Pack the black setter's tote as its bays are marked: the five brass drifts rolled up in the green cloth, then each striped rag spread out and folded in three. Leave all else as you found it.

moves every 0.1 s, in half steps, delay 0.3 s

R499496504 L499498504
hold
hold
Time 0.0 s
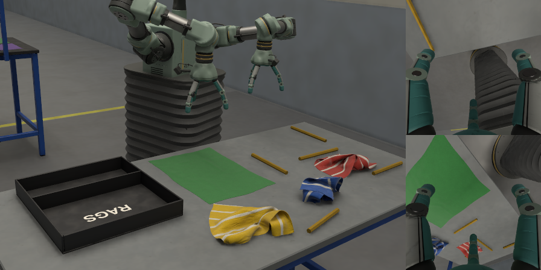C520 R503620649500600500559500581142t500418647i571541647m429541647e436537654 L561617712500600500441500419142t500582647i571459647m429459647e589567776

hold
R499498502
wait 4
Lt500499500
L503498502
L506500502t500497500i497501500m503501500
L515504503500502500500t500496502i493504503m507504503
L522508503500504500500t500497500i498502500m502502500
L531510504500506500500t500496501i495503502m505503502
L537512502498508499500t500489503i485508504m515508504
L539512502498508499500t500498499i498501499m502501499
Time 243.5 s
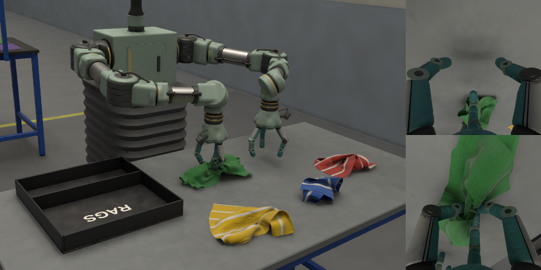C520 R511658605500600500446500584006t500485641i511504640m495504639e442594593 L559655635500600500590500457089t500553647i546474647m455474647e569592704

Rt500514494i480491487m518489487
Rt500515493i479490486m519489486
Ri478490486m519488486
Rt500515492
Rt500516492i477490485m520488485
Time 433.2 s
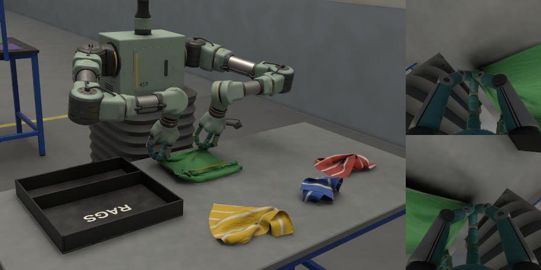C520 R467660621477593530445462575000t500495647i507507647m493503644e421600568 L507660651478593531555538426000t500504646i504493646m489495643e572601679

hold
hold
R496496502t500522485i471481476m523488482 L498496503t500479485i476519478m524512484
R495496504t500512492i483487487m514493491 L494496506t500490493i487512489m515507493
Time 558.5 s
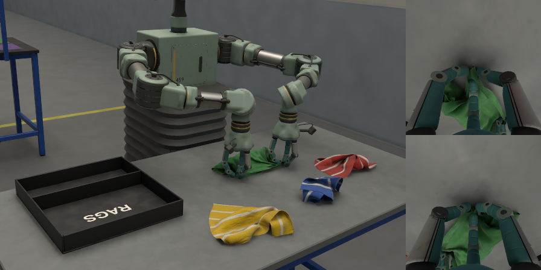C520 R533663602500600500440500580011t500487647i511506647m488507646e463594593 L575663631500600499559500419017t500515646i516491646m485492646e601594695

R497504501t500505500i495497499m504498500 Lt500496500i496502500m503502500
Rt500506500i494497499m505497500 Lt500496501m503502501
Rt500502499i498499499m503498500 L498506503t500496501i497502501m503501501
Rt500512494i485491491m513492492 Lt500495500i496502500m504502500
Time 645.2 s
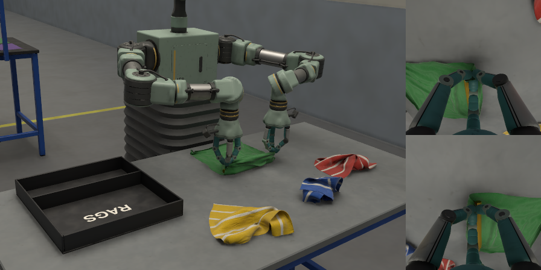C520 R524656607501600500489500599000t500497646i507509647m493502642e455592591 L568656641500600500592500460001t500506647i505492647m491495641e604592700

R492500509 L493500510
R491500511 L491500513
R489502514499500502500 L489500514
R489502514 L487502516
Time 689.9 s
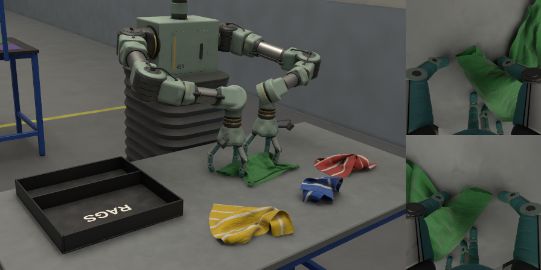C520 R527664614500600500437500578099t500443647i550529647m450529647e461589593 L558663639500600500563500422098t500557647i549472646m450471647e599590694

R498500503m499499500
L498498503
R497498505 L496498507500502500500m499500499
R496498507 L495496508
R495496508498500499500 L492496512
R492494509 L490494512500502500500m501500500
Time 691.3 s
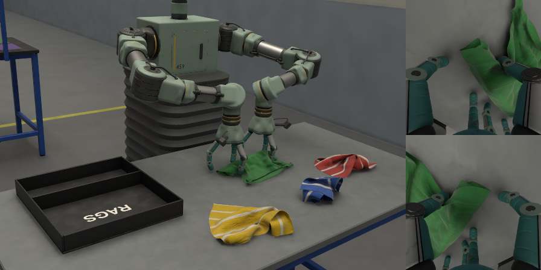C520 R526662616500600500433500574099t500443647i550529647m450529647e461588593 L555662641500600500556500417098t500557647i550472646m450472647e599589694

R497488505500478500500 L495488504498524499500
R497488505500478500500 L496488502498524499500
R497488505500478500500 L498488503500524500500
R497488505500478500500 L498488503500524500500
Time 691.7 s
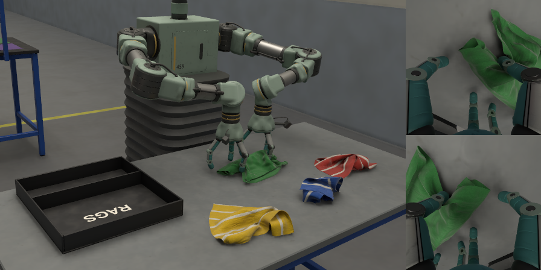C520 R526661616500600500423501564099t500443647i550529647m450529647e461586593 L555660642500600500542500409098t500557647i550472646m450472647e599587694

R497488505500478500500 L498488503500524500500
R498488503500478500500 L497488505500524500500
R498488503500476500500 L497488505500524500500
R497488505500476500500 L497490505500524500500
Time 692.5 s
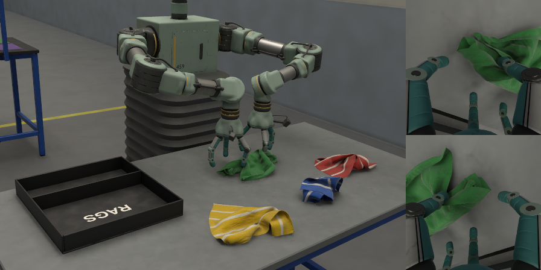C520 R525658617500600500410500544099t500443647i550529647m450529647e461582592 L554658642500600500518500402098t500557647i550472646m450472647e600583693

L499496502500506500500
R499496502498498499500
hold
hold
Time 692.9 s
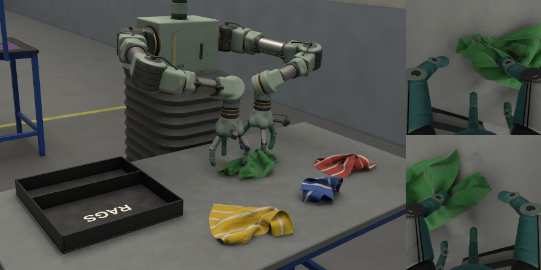C520 R525657618500600500407500537099t500443647i550529647m450529647e461581592 L554657642500600500510500400098t500557647i550472646m450472647e600582693

hold
R499496502 L499496502500498500500
R499494502500504500500 L499494502
R498490499502508501500 L502490501500494500500
R497486498501512503500 L503486499500492500500
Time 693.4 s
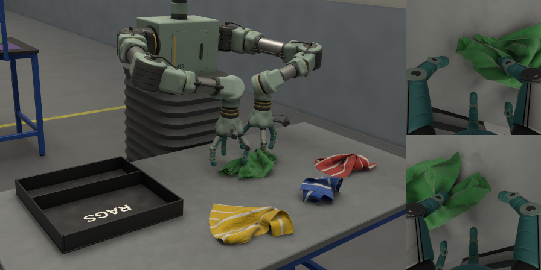C520 R525657618501600499407501536099t500443647i550529647m450529647e461581592 L554657642500600500509500400098t500557647i550472646m450472647e600581693

R497482493501516503500 L504484501498486499500
R497482493500520500500 L504484501498482499500
R494486491500526500500 L504488501500474500500
R492492490500530500500 L504494501500470500500
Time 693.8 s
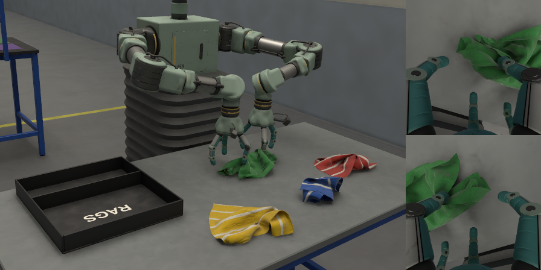C520 R525656617500600500408500540099t500443647i550529647m450529647e461580592 L555656642500600500512500401098t500557647i550472646m450472647e600581693

R490498489500532500500 L503500502500466500500
R490502489500532500500 L502502504500466500500
R490502489500532500500 L504502505500464500500
R490502489500532500500 L504502505500466500500
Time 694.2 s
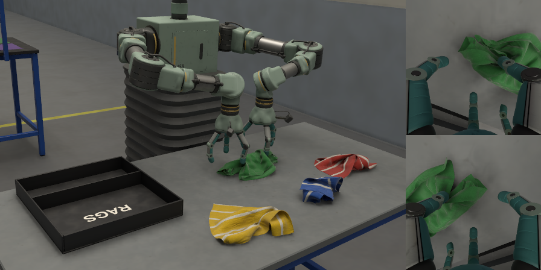C520 R524654615500600500415500553099t500443647i550529647m450529647e460580592 L555654642500600500526500403098t500557647i550472646m450472647e600581694

R490502489500530500500 L503504502500466500500
R490504489500526500500 L503506502500470500500
R489508488500520500500 L501508503500476500500
R488512490498514499500 L501512503500482500500
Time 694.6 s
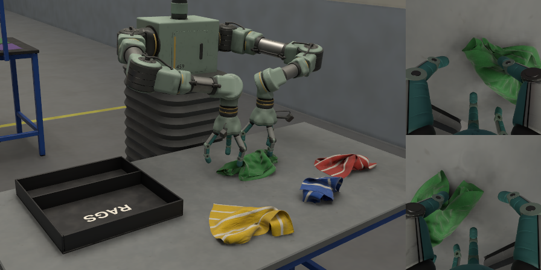C520 R523655613500600500426500567099t500443647i550529647m450529647e458581591 L556655642500600500544500410098t500557647i550472646m450472647e601583695

R486514489498510499500 L499514502500486500500
R487514491500508500500 L499514502500488500500
R487514491500508500500 L499514502500488500500
R488516492500508500500 L499516502498490499500
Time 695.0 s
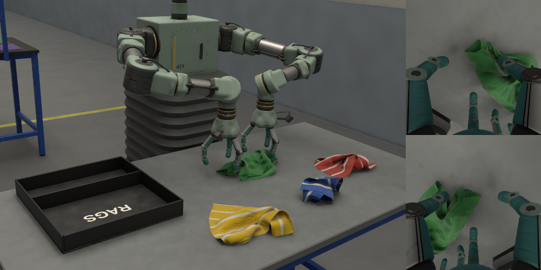C520 R521656611500600500434500575099t500443647i550529647m450529647e456583591 L557657642500600500556500417098t500557647i550472646m450472647e601585696

R491518496 L500516500
R494518501 L500516500
R497518505 L501512498
R503514507 L503510495
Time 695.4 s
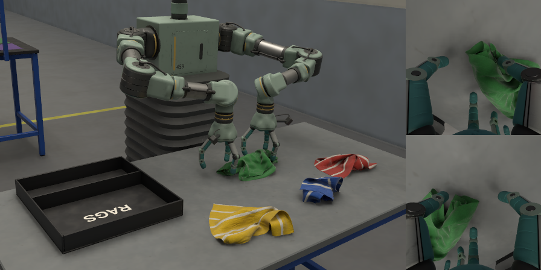C520 R519659609500600500437500578099t500443647i550529647m450529647e453585591 L557660642500600500561500421098t500557647i550472646m450472647e601588696

R506508509 L507506490
R509502508 L508502484
R510500511 L509498482
R510498511 L510498480
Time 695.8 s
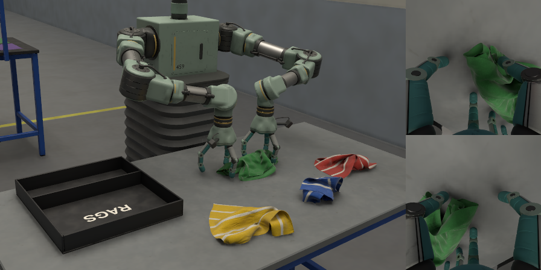C520 R519662610500600500438500579099t500443647i550529647m450529647e453587591 L557662641500600500562500422098t500557647i550472646m450472647e600589696

R510498511 L510496480500500500500
R510498511 L512496482
R511498512 L511494483
R512498510 L510492485
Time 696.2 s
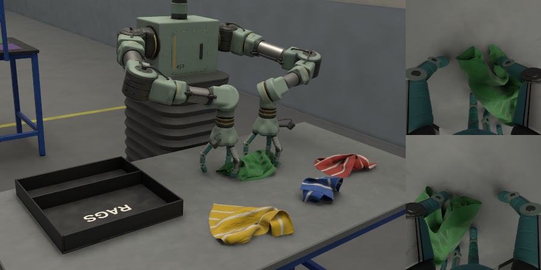C520 R521663611500600500438500579099t500443647i550529647m450529647e455588591 L559663638500600500562500422098t500557647i550472646m450472647e600589694

R514498511 L509488489
R514498511 L508482495
R513498513 L506480502m500503500
R510496511 L505480503
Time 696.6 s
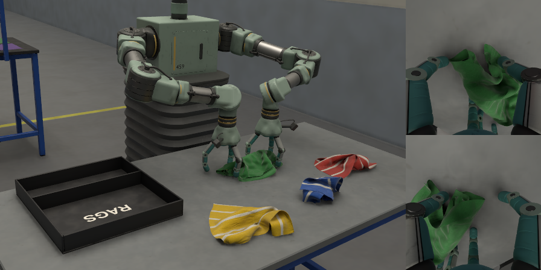C520 R523663613500600500438500578099t500443647i550529647m450529647e458588592 L561662635500600500562500421099t500557647i550472646m451469647e599588693

R506496509 L502484504
R505496508 L502488504m500501500
R502498504
R501498503 Lm500499500
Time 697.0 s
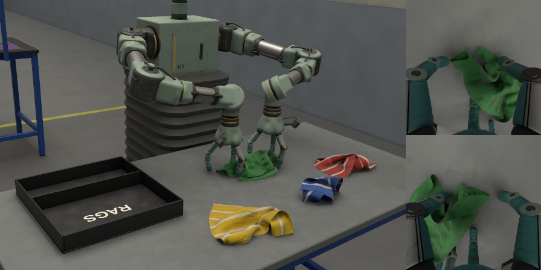C520 R525663614500600500438500579099t500443647i550529647m450529647e460589593 L562659635500600500562500422098t500557647i550472646m450472647e599587693

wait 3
L499494502500498500500
L501490503t500497500i497501500m503502500
L504480501500494500500t500495500i493504500m506504500
L509474501500490500500t500498500i497502500m502502500
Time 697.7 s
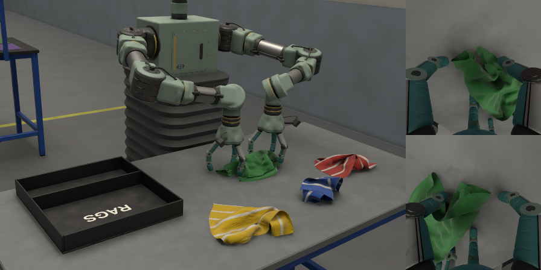C520 R526663615500600500438500579099t500443647i550529647m450529647e461589593 L562659635500600500562500422098t500557647i550472646m450471647e600586694

L512472500500488500500t500497500i497502500m503502500
L514476500500486500500i496502500m504502500
L514482500500486500500
L513488499500486500500t500494500i495502500m504502500
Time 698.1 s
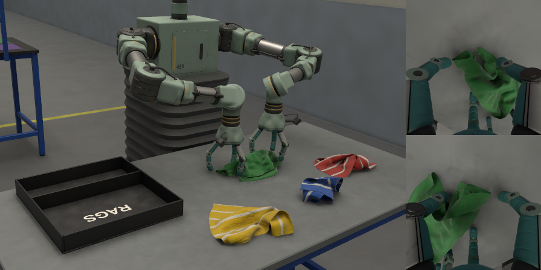C520 R526663615500600500438500578099t500443647i550529647m450529647e461589593 L563656635500600500565500424090t500554647i545474646m454474647e600584694

L513494499500486500500t500496500i496503500m504502500
L511496498500488500500t500492500i496503500m504502500
L511498498500488500500t500495500i496503500m504502500
L512498496500488500500t500495500i496502500m504503500
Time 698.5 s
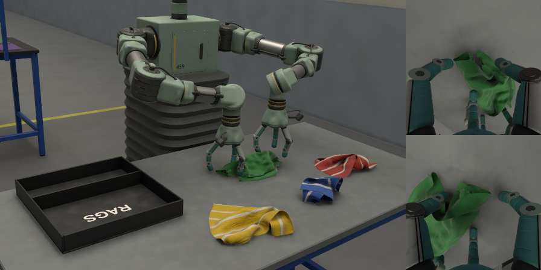C520 R526663615500600500438500579099t500443647i550529647m450529647e461589593 L565654635500600500570500428083t500551647i542476646m458476647e601583695

L514498497500486500500t500495500i496502500m504503500
L513498499500486500500t500495500i496502500m507504500
L513498499500486500500t500494500i496502500m505502500
L511500498500488500500t500494500i493504500m507504500
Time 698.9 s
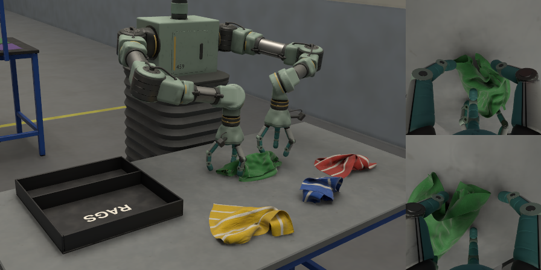C520 R526663615500600500438500579099t500443647i550529647m450529647e461589593 L567653634500600500575500434071t500544647i537479646m462478647e601584695

L511500498500488500500t500494500i496502500
L511502498500488500500t500494500i493504500m505503500
L512506496501486498500t500494500i496502500m505503500
L512512496501484498500t500494500i493504500m505503500
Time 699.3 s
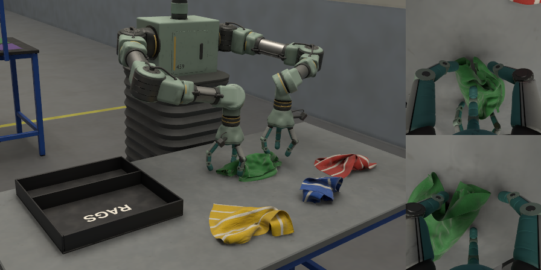C520 R526663615500600500438500579099t500443647i550529647m450529647e461589593 L570654634499600500580500440058t500537647i532481647m468481647e601584696

L512520496500484500500t500494500i496502500m505503500
L509526497500484500500t500495500i496502500m505503500
L507528497t500497499i497502499m503502499
L503528499t500491497i489506496m511506496
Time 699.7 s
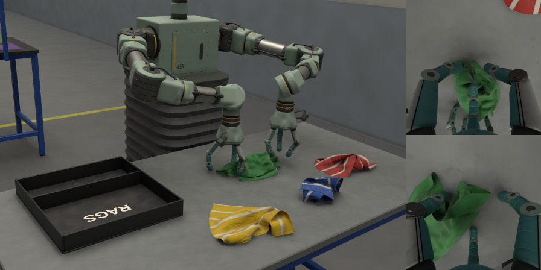C520 R526663615500600500438500579099t500443647i550529647m450529647e461589593 L572655633500600500584500446044t500529647i526485647m474485647e601585696

L500524500t500497499i498501499m503502499
L499518502t500494498i494504498m507504497
Lt500504501i503498502m496498502
hold
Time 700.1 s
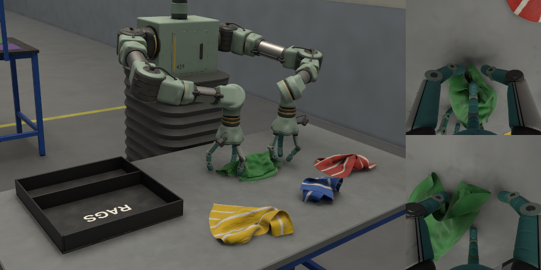C520 R526663615500600500438500579099t500443647i550529647m450529647e461589593 L573659632500600501588501452031t500523646i520488645m480488646e601588696

Lt500504502i504498502
Li502499501
hold
hold
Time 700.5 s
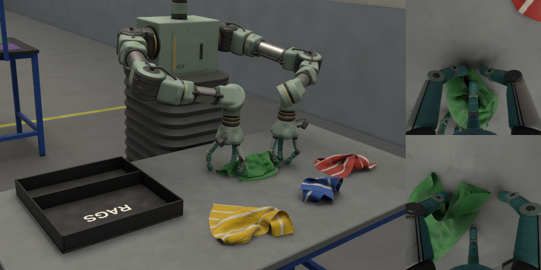C520 R526663615500600500438500579099t500443647i550529647m450529647e461589593 L574662632500600501588501452028t500522646i519489646m481489646e600590696

L499498502
L499500502
L499504502
L499504502
L499506502
L499504502
L499504502t500494500i496502500m504502500
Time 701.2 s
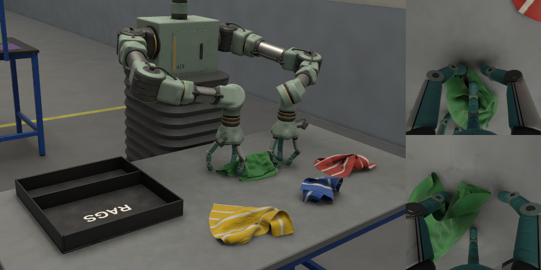C520 R526663615500600500438500579099t500443647i550529647m450529647e461589593 L574662632500600500588501452031t500524647i521488646m480488646e600590696

hold
Li496503500m504502500
L498504503500500500500t500495500i496503500m504502500
Lt500495500i496503500m504502500
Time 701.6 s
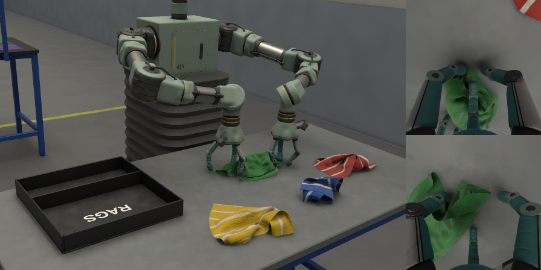C520 R526663615500600500438500579099t500443647i550529647m450529647e461589593 L574663632500600500588500452030t500523647i520488647m480489646e600591696

Lt500495500i496502500
Lt500495500i495502500m503502501
Lt500495500i495502500m503502501
Lt500495500i495502500m503502500
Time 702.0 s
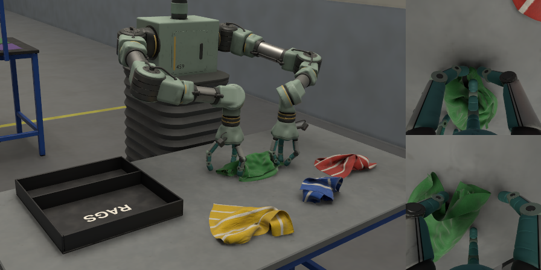C520 R526663615500600500438500579099t500443647i550529647m450529647e461589593 L574663632500600500588500452017t500516647i515492647m485491646e600591696

Lt500495500i495503500m504502500
Lt500495500i495503500m504502500
Lt500495500i495503500
L498506503t500494499i495504499m504503500
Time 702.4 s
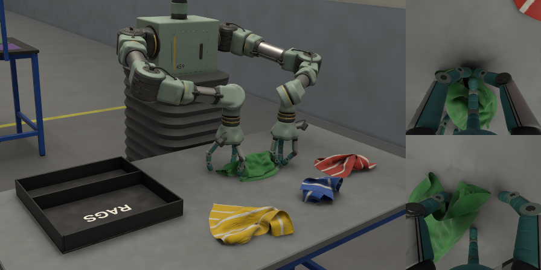C520 R525663615500600500438500579099t500443647i550529647m450529647e461589593 L574663632500600500588500452006t500510647i510494647m489494646e600591696

Lt500498499i498501499m504503500
L498506503m505503500
Lm505503499
L498504503t500497498i497502498m502501499
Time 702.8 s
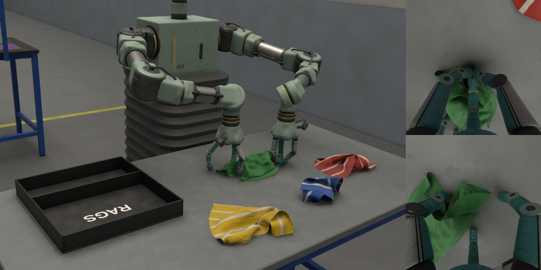C520 R526663615500600500438500579099t500443647i550529647m450529647e461589593 L574663632500600500588500452001t500507648i508495648m493495647e600591696

Lt500488493i485509491m512507491
Lt500479487i474515481m523513481
Lt500473481i467519471m530518472
Lt500473482i468519472
L499504502
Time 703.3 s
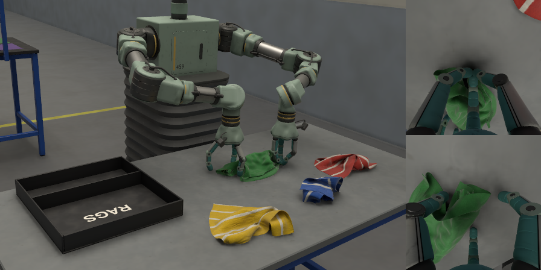C520 R526663615500600500438500579099t500443647i550529647m450529647e461589593 L574663632500600500588500452000t500507647i508495647m495497647e600591696

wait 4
L499506502
hold
L501504503
hold
L502504501
hold
hold
hold
L499504502
hold
hold
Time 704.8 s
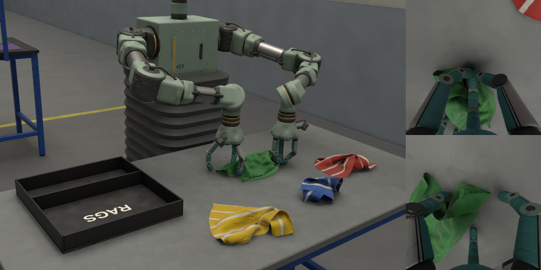C520 R526663615500600500438500579099t500443647i550529647m450529647e461589593 L574663632500600500588500452000t500506647i508495647m496497646e600591696

hold
L500502500
L501498498500502500500
L503492495500504500500
L504484493500506500500
L507476490498510499500
L506470487498512499500m529518473
L508470484498514499500
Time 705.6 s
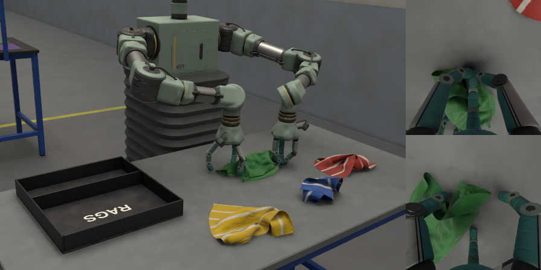C520 R526663615500600500438500579099t500443647i550529647m450529647e461589593 L574663631500600500587500451000t500506647i508495647m496497646e600590695

L509474479500516500500
L514480475500518500500
L516486472500518500500
L517490470500520500500
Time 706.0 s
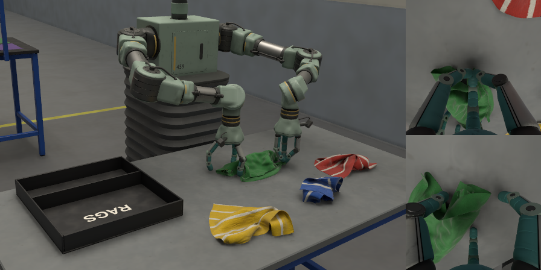C520 R526663615500600500438500579099t500443647i550529647m450529647e461589593 L576659628500600500584500445000t500506647i508495647m496497646e600587694

L514492471500520500500
L514492471498520499500
L514492471498520499500
L513494473498518499500
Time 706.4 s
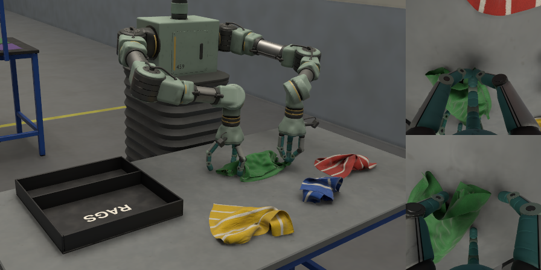C520 R526663615500600500438500579099t500443647i550529647m450529647e461589593 L579657623500600500576500435000t500506647i507495647m496497646e597585690

L511494476500516500500
L509496482500512500500i471517474m529518473
L505496489500510500500
L503496495
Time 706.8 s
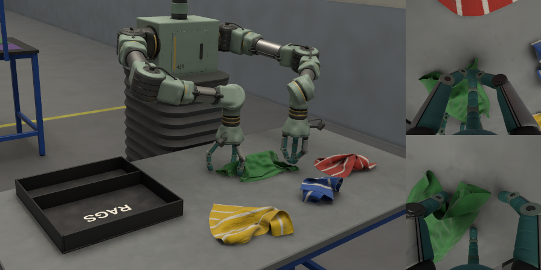C520 R526663615500600500438500579099t500443647i550529647m450529647e461589593 L581656618500600500569500428000t500505647i506497646m496496646e595584687

hold
hold
hold
Lt500478485i474515478m526516477
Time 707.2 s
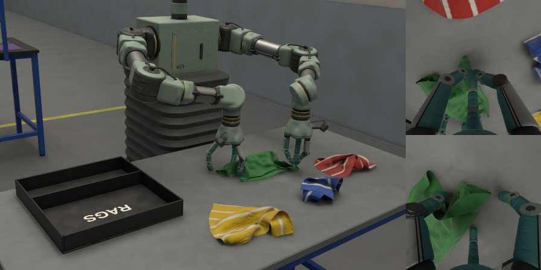C520 R526663615500600500438500579099t500443647i550529647m450529647e461589593 L582656616500600500566500425000t500505647i506497646m496496646e594584685

Lt500484490i481511486m519511485
Lt500491494i489507492m511506492
Lt500498498i498502498m503501498
Lt500498498m503501498
Li498503498m503501498
L497498505
L497496508
L498494511t500499499i498502499m502501499
L497492515t500503499i502500499m497498500
L497490519t500509500i507496500m492495501
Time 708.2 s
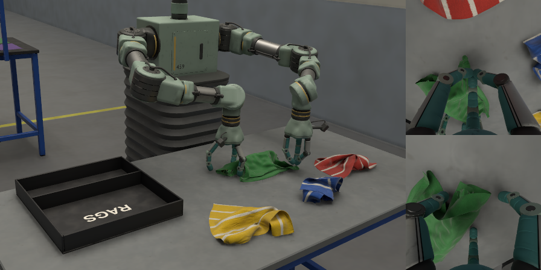C520 R526663615500600500438500579099t500443647i550529647m450529647e460589593 L582656616500600500566500425000t500507646i508497646m495495646e594583685

L496490524500502500500t500506500i504497500m494496501
L495490526t500509501i508495501m491495501
L494490527t500505500i504497501m495498500
L496488528500502500500t500507500i506496500m493497500
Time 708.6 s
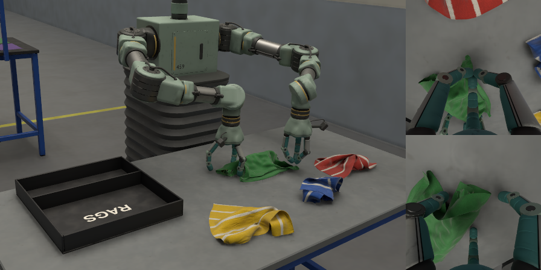C520 R526663615500600500438500579099t500443647i550529647m450529647e460589593 L582655618500600500566500425005t500511646i510496646m492494646e595583687

L496488528t500503500i503498500m496499500
L496488528500502500500t500506500i506496500m494497500
L494488527t500503500i503497500m497498500
L494490524500502500500t500507500i506496500m494497500
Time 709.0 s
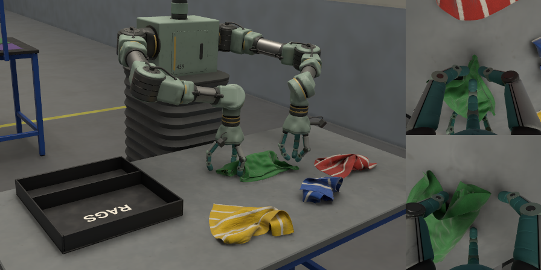C520 R526663615500600500438500579099t500443647i550529647m450529647e460589593 L581654622500600500565500424022t500519646i516492647m484490647e597582690

L495490526t500503500i503498500m497499500
L494492527500502500500t500507500i506496500m494497500
L494492527t500503500i503498500m497499500
L493492529500502500500t500507500i506496500m493496500
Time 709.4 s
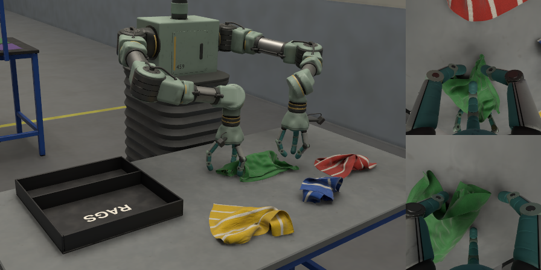C520 R526663615500600500438500579099t500443647i550529647m450529647e460589593 L580652627500600500564500423036t500526647i522487646m478487647e600581694

L492494531t500502500i503498500m497498500
L489494531t500507500i507496500m493496500
L490496534t500503500i503499500m497499500
L490496534t500508500i507496500m493496500
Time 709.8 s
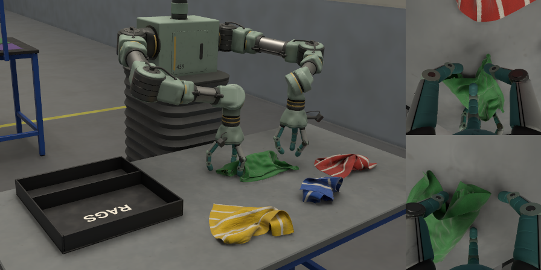C520 R526663615500600500438500579099t500443647i550529647m450529647e460589593 L580652630500600500564500423045t500531647i526485647m474485647e602580697

L489498536500502500500t500503500i502499500m498499500
L489498536t500508500i507496500m493496500
L487500535t500502500i503498500m497498500
L487500535t500508500i507496500m493496500
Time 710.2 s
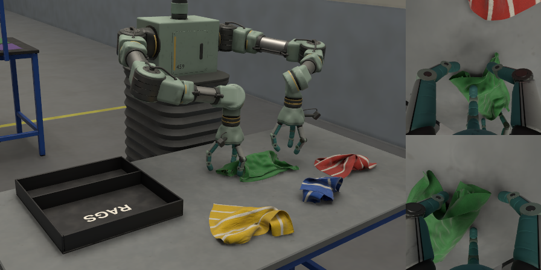C520 R526663615500600500438500579099t500443647i550529647m450529647e461589593 L578651635500600500563500423058t500537647i532482647m468482647e604580700

L487500535t500502500i503498500m497498500
L487500535t500508500i507496500m493496500
L487500535t500503500i503498500m497498500
L487502535500502500500t500508500i507496500m493496500
